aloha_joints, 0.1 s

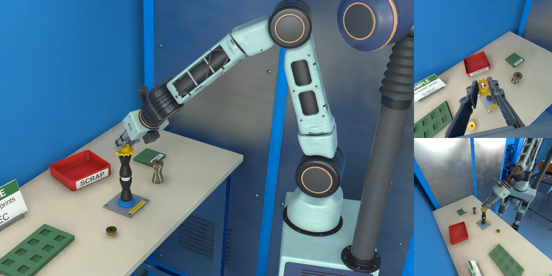R joints 10 12 8 122 -73 29 -78, 556 -144 1065, 51 -46 -73, -67 -74 -1, 27. Torso joints 370. Base. Camera 133 1187 1865, 13 -86 -49, -99 -17 4
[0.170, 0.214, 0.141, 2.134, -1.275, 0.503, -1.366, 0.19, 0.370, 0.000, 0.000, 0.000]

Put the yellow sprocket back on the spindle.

[0.165, 0.223, 0.136, 2.139, -1.301, 0.499, -1.337, 0.15, 0.370, 0.000, 0.000, 0.000]
